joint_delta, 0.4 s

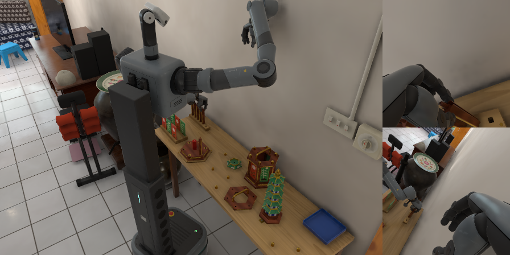R joints 69 83 -29 106 120 -86 -18, 520 -222 750, 1 -1 -100, 40 92 0, 38, tips 17 20 123, 26 74 125, 6 74 124, -13 40 67. L joints 20 23 -43 68 2 -41 51, 607 169 151, 0 0 -100, -100 1 0, 2, tips 15 -32 123, 24 -58 124, 6 -44 68, -13 -41 60. Torso joints 925. Base. Camera -812 -994 1345, 60 54 -59, 65 -76 -4

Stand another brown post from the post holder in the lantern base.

R499501501501501500500501t500500500i500500500m500499500r500500500 L480548514653526387492498t504485496i499514494m500500496r500499497 B500500500
